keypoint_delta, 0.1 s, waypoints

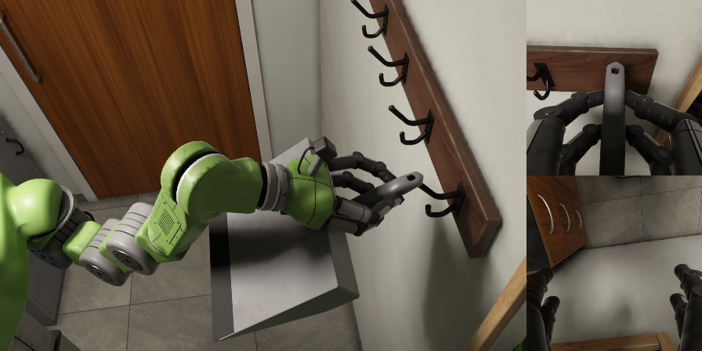R 102 1048 157, 0 100 1, 1 0 100, 126, tips 18 -74 147, 18 74 147, -18 74 147, -18 -74 147. L 107 570 389, 91 40 12, 12 1 -99, 15, tips 19 15 145, 18 -16 145, -18 -6 143, -18 4 143. Camera 2248, -8 79 61, 99 10 0

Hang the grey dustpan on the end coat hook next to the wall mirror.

R500500501502499499499500499 L507508502498500513501501484t500470483i502543471m500533476r500468476
